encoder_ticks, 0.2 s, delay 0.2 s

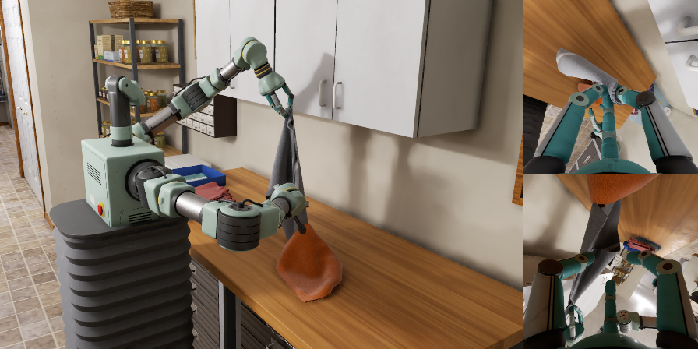R joints 100 87 -105 125 -58 29 35, 454 -260 240, 53 76 -38, -82 57 -1, 54, tips 0 -35 146, 31 17 146, -30 17 147. L joints 119 -3 -64 53 -141 125 0, 578 -83 500, 44 -23 -87, 85 -21 49, 0, tips 0 9 148, 7 -4 148, -3 -6 147. Torso joints 481. Base. Camera -417 -1452 765, 53 80 -28, 84 -55 1
3182,3041,854,3466,1393,2375,2451,54,0,-35,146,31,17,146,-30,17,147,3398,2013,1320,2656,447,3469,2046,0,0,9,148,7,-4,148,-3,-6,147,481,0,0,2048

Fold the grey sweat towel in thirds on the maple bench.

3180,3044,853,3471,1394,2363,2456,54,0,-35,146,31,17,146,-30,17,146,3403,2013,1309,2647,465,3458,2061,31,0,-17,132,-24,14,124,23,14,124,481,0,0,2048
